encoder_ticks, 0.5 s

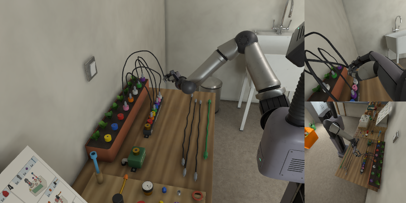R joints 154 35 -4 114 41 68 27, 540 -426 233, 88 -29 -37, -28 -96 10, 5, tips 13 29 104, 20 47 106, 5 48 106, -8 36 46. Torso joints 730. Base. Camera 325 628 808, 23 -80 -56, -97 -24 -5
3805,2448,2008,3349,2518,2825,2353,5,13,29,104,20,47,106,5,48,106,-8,36,46,730,0,0,2048

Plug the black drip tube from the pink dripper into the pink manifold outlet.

3431,2579,2091,3062,2167,2788,2663,0,15,51,96,18,37,102,4,36,100,-8,36,47,730,0,0,2048
